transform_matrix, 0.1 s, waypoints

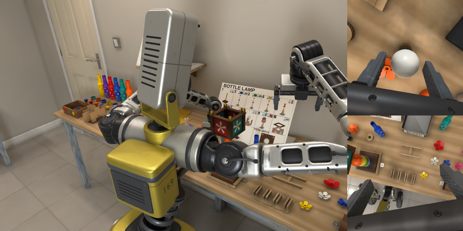R 345 -319 396, 41 11 -91, 28 -96 0, 110. L 518 58 66, 0 0 -100, -18 98 0, 62. Base. Camera -498 -443 770, 73 53 -43, 55 -83 -10
right matrix: 0.870 0.279 0.407 0.345 0.254 -0.960 0.115 -0.319 0.423 0.003 -0.906 0.396; gripper: 0.110
left matrix: -0.984 -0.179 -0.001 0.518 -0.179 0.984 -0.001 0.058 0.001 -0.001 -1.000 0.066; gripper: 0.062
base: 0.000 0.000 0.000

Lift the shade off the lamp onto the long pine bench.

right matrix: 0.874 0.277 0.400 0.344 0.251 -0.961 0.117 -0.318 0.416 -0.002 -0.909 0.395
left matrix: -0.996 -0.093 0.001 0.518 -0.093 0.996 -0.002 0.058 0.000 -0.002 -1.000 0.136
base: 0.001 0.000 0.000
